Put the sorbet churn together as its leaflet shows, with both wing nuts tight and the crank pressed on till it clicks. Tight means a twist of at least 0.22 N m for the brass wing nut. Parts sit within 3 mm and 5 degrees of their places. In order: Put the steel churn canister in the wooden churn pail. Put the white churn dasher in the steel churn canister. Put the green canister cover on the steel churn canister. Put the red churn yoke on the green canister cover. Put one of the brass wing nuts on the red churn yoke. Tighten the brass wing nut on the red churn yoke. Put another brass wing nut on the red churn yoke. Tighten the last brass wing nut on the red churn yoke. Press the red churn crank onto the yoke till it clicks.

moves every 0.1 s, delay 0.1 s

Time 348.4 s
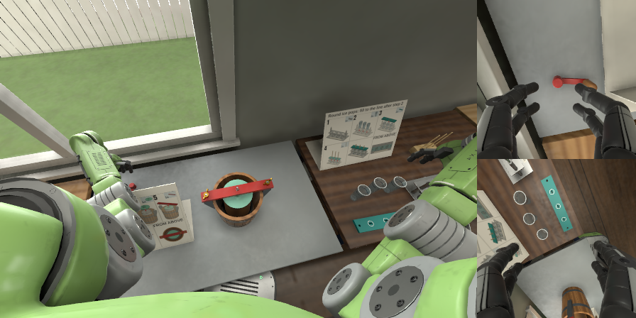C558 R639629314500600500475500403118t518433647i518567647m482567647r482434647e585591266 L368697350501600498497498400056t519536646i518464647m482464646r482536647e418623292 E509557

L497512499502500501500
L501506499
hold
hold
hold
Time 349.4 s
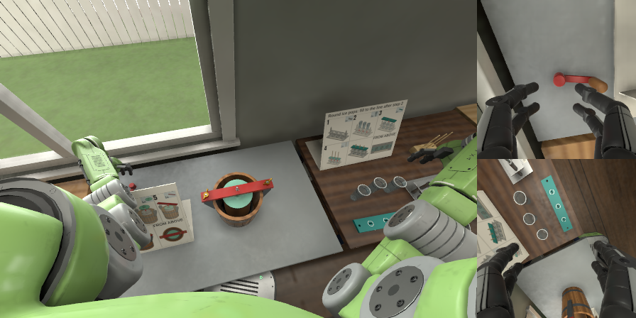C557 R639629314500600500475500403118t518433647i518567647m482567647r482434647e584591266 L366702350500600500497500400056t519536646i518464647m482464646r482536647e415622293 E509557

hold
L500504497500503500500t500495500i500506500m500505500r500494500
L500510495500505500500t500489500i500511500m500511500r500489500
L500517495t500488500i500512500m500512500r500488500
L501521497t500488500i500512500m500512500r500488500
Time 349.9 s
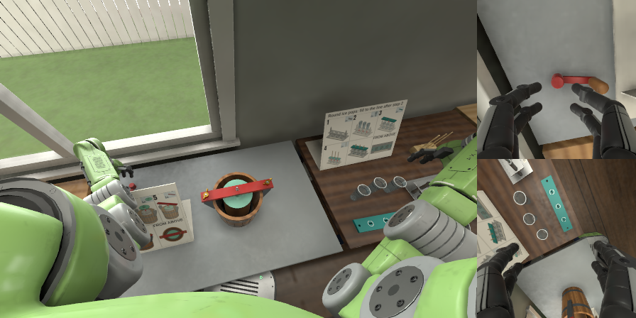C557 R639629314500600500475500403118t518433647i518567647m482567647r482434647e584592266 L365705349500600500493500400041t519528647i518471647m482471647r482529647e415623293 E509557

L500519499t500488500i500512500m500512500r500488500
L500515500t500498499i500504499m500503499r500496499
L500507499t500494498i500510497m500509497r500490497
L501502499t500490496i500515494m500514494r500486494
Lt500487496i500518493m500516494r500484494
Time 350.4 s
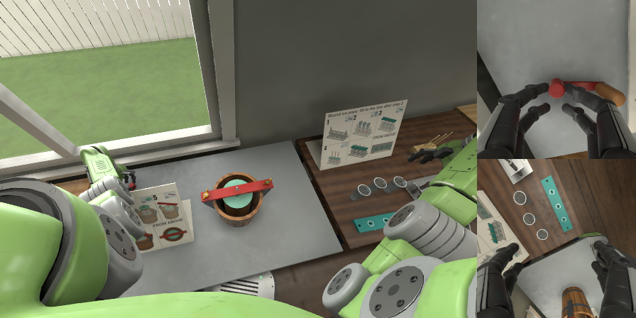C557 R639629314500600500475500403118t518433647i518567647m482567647r482434647e584592266 L366713349500600500493500400021t519518646i518482646m482485645r482515645e413621295 E509557

hold
Lt500487495i500518493m500506498
hold
L500498499
L501489500
L503478501500502500500
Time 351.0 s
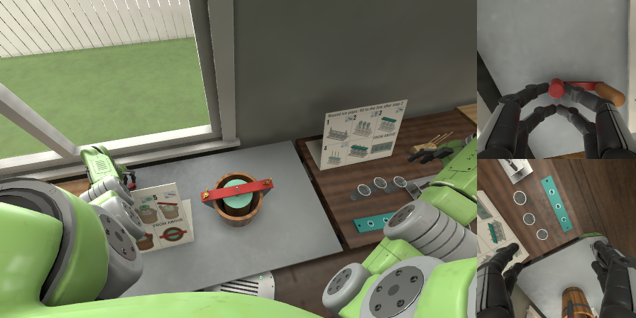C557 R639629314500600500475500403118t518433647i518567647m482567647r482434647e584592266 L366712349500600500493500400019t519517646i518482646m482494642r482506642e413621295 E509557

L513465505500510500500
L524456508500519500500
L539455506500532500500
L549460501500543499500
L554468497499549499500
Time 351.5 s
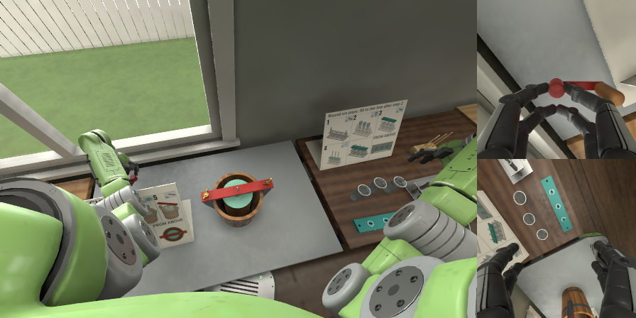C557 R639629314500600500475500403118t518433647i518567647m482567647r482434647e584591266 L378693352500600501459501409019t519517646i518482646m482494642r482506642e422626290 E509557

L552473495499550499500
L549477494499550499500
L546479494500550498500
L544480493500551498500
L543480493499551499500e517489488
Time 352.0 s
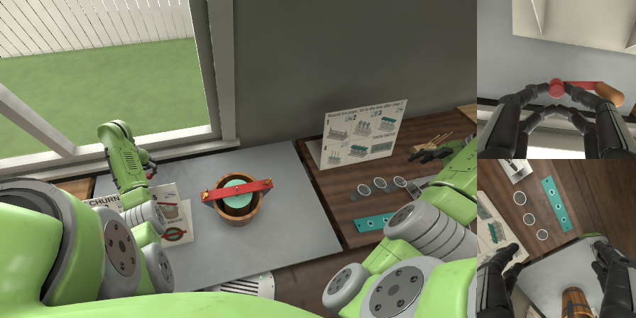C557 R639630314500600500475500403118t518433647i518567647m482567647r482434647e584592266 L403680349501600501403501476019t519517646i518482646m482494642r482506642e436628281 E509557

L542480493500550500500
L541480494500550499500
L541481494500551499500
L541480495500551499500
L541481495501550499500
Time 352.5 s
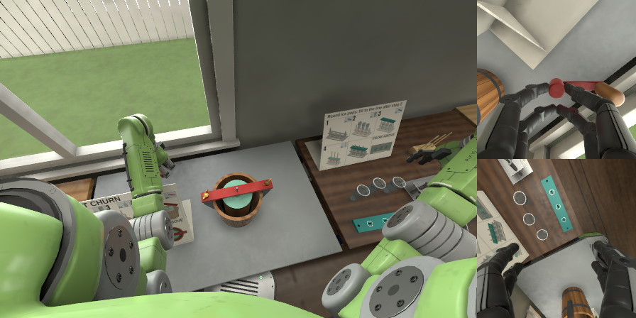C557 R639631315500600500475500403118t518433647i518567647m482567647r482434647e584592266 L425670347501600501422500563019t519517646i518482646m482494642r482506642e445624274 E509557

L541480495501549499500
L542480493501550500500
L544481490501550500500
L546482486501550499500
L548483482501549499500e508495488
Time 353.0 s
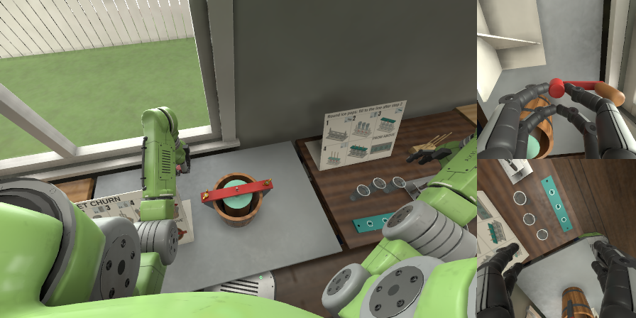C557 R639631315500600500475500403118t518433647i518567647m482567647r482434647e584592266 L448660343502600501502499600019t519517646i518482646m482494642r482506642e450617268 E509557

L551484478501549499500e507501487
L553485475501550499500e506501487
L555487472501549499500e505498487
L556489470501548499500e504499488
L555491468501543499500e503500492
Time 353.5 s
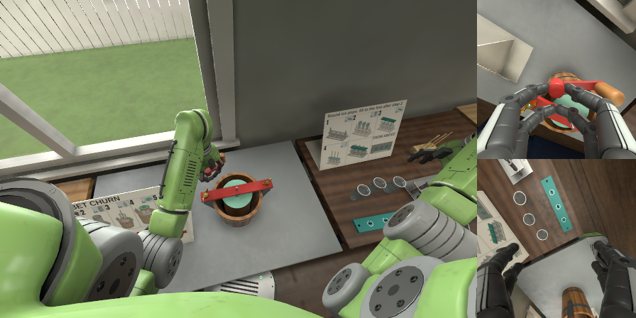C557 R639630315500600500475500403118t518433647i518567647m482567647r482434647e584592266 L477652330503600502580497560019t519517646i518482646m482494642r482506642e454614260 E509557

L551493468501536499500
L541495472501522499500
L528497478500509499500
L514502487
L505506495
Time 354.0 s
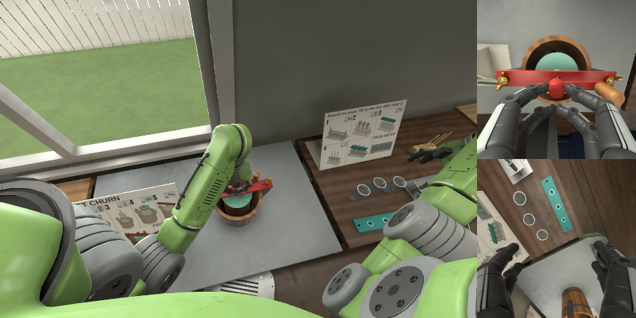C557 R639630315500600500475500403118t518433647i518567647m482567647r482434647e584592267 L498649317504600502598496520019t519517646i518482646m482494642r482506642e455614256 E509557

L500506499
L499504499
hold
L499500499
L499500499
hold
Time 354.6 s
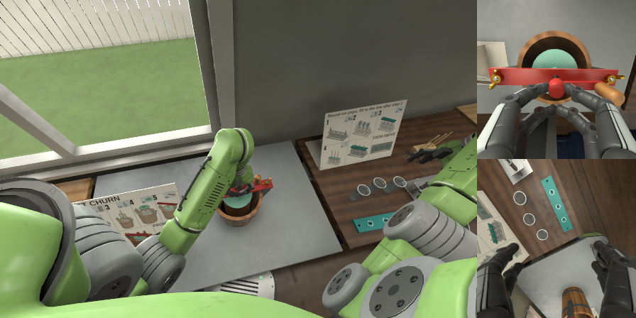C557 R639630315500600500475500403118t518433647i518567647m482567647r482434647e584592267 L499651316504600501598496520019t519517646i518482646m482494642r482506642e455616256 E509557

hold
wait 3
L497499499
hold
hold
hold
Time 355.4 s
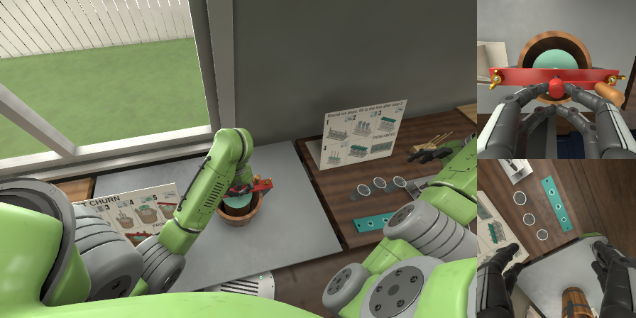C557 R639630315500600500475500403118t518433647i518567647m482567647r482434647e584592267 L499651316504600501598495520019t519517646i518482646m482494642r482506642e454616256 E509557

L499500500t500482492i500525489m500512494r500488494
L498501502500501500500t500481491i500526488m500513493r500486493
L497502503t500480491i500527488m500514493r500486493
L497504502r500486493
L498505500
L499504499
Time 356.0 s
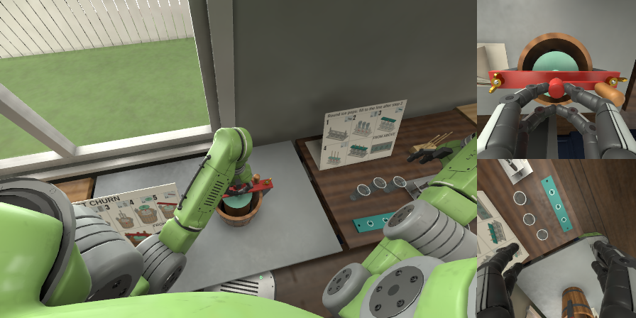C557 R639630315500600500475500403118t518433647i518567647m482567647r482434647e584592267 L498653317504600501598496520019t519517646i518482646m482495642r482505642e455616256 E509557

L499504499
L499505499
L499505499500500500500
L498505499
L498504499
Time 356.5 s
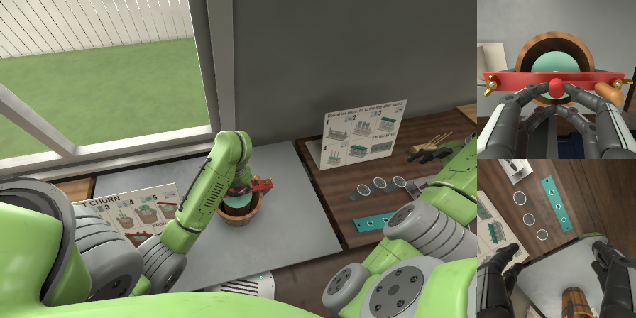C557 R639630315500600500475500403118t518433647i518567647m482567647r482434647e584592267 L498655317504600501598496520019t519517646i518482646m482495642r482505642e455618256 E509557

L498504499
L498505499
hold
hold
L498503499
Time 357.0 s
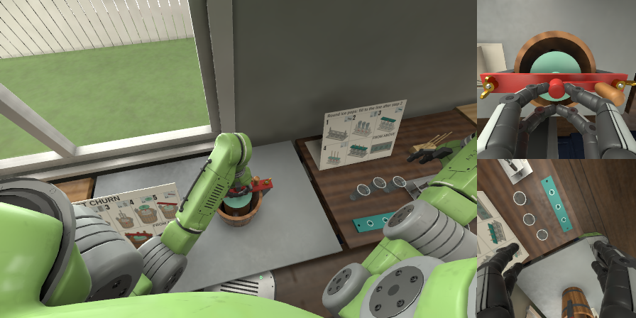C557 R639630315500600500475500403118t518433647i518567647m482567647r482434647e584592267 L498657318504600502598496519018t519517646i518483646m482495642r482505642e454619256 E509557

hold
Lt500485494i500521492m500511495r500489495
Lt500495498i500507498m500504498r500496498
L498501499t500501500i500499500m500499500r500501500
L498492499t500501500m500499500r500501500
L498482499t500501500i500498500m500498500r500501500
L498474499t500501500i500498500m500498500r500502500
L498473500t500505500i500494500m500491501r500509501
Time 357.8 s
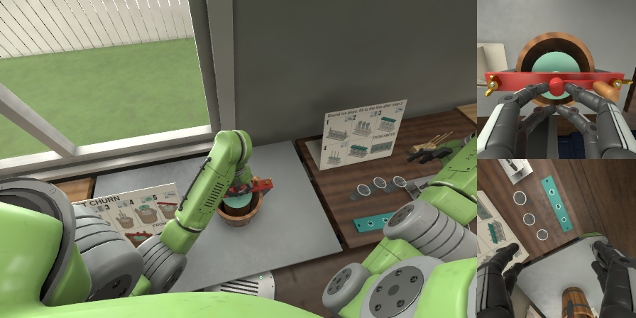C557 R639630315500600500475500403118t518433647i518567647m482567647r482434647e584592266 L498653317504600501598496519022t519519646i518481646m482492642r482507642e455617256 E509557

L494483509t500511500i500489500m500482503r500518503
L488495520500500501500t500513500i500487500m500479503r500522503e506496513
Re500499501 L479500536500500502500m500483503r500517503e509501524
L471499548499500502500r500510501e509497532
L467497555i500498501m500495501r500505501
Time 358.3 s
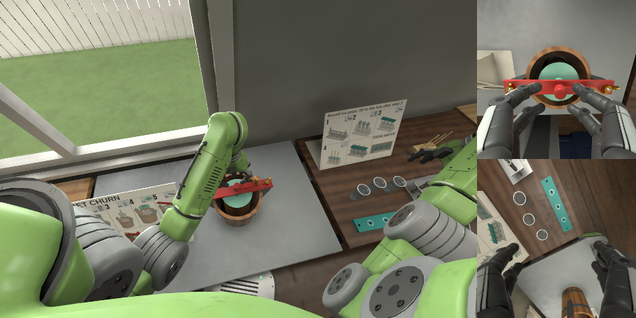C557 R639629315500600500475500403118t518433647i518567647m482567647r482434647e584591267 L493646326503600501598497519049t519533646i518468646m482472646r482529646e457611263 E509557

L466496554500500502500
L469495546m500498500
L476495535r500501500
L484496522
L491497512
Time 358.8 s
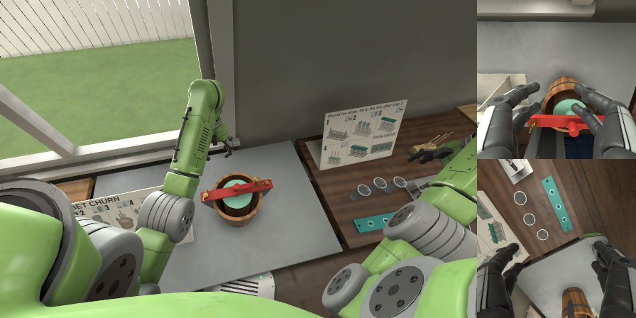C558 R639630314500600500475500403118t518433647i518567647m482567647r482434647e584591266 L478645351501600499598500519052t519534646i518466647m482466646r482533647e459607281 E509557

L496499504
hold
hold
hold
hold
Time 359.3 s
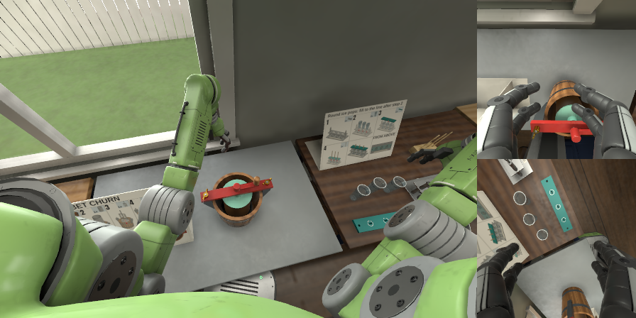C557 R639630314500600500475500403118t518433647i518567647m482567647r482434647e584591266 L476644355500600500598500519052t519534646i518466647m482466646r482534647e459606284 E509557

hold
hold
hold
hold
hold
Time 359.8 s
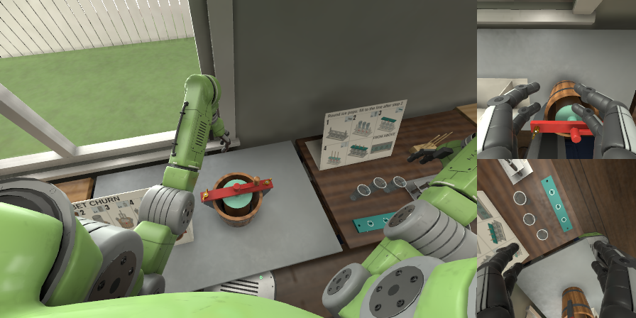C557 R639630314500600500475500403118t518433647i518567647m482567647r482434647e584591266 L476645355500600500598500519052t519534646i518466647m482466646r482534647e459606284 E509557

hold
hold
hold
hold
hold
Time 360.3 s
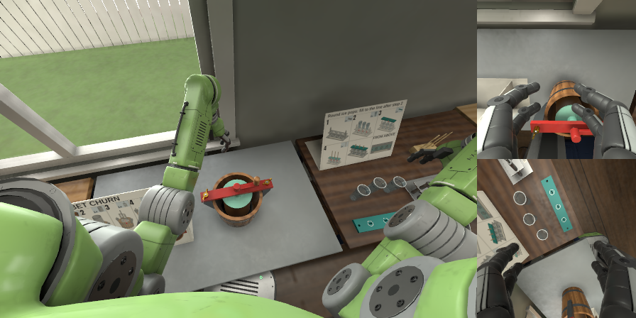C557 R639630314500600500475500403118t518433647i518567647m482567647r482434647e584591266 L476645355500600500598500519052t519534646i518466647m482466646r482534647e459606284 E509557

done
